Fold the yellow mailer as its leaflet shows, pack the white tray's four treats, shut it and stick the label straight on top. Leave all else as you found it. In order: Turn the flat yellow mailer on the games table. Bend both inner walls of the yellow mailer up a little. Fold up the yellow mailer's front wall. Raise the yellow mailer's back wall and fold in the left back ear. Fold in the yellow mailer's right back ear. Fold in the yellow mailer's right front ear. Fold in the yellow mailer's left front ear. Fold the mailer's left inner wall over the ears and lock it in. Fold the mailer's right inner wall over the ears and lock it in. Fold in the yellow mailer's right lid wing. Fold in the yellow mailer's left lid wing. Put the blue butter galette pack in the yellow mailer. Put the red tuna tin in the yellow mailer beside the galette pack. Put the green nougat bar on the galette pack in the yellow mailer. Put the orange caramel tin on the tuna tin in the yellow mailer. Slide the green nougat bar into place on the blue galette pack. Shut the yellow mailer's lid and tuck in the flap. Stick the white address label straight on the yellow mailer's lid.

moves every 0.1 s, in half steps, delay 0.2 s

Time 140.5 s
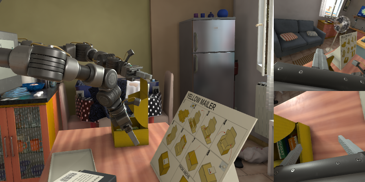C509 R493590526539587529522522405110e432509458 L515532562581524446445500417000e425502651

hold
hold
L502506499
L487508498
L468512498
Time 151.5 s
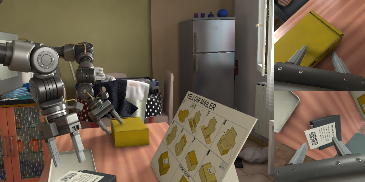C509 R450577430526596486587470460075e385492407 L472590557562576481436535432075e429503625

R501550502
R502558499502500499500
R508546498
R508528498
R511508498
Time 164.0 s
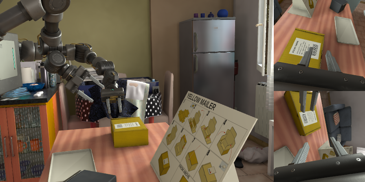C509 R456545538575565512564424510086e427449503 L469568571513564425401503485062e420500666

R502500499 L494490506500500500540
hold
hold
hold
hold
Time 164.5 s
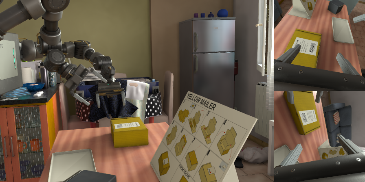C509 R456545538575565511565424510110e427449503 L467565572513564425401503485109e418498669

hold
hold
L501500497
hold
hold
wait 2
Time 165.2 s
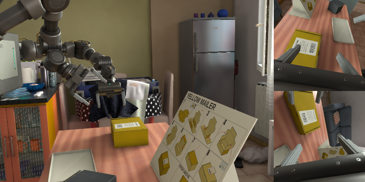C509 R456545538575565511565424510110e427449503 L468565572513564425401503485109e418498669

hold
hold
hold
hold
hold
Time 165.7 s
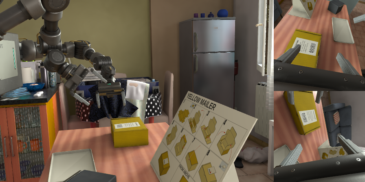C509 R456545538575565511565424510110e427449503 L468565572513564425401503485109e418498669

hold
hold
hold
hold
hold
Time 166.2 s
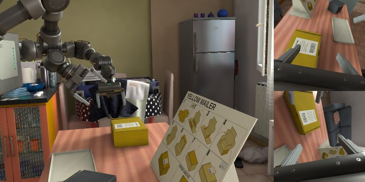C509 R456545538575565511565424510110e427449503 L468565572513564425401503485109e418498669

done
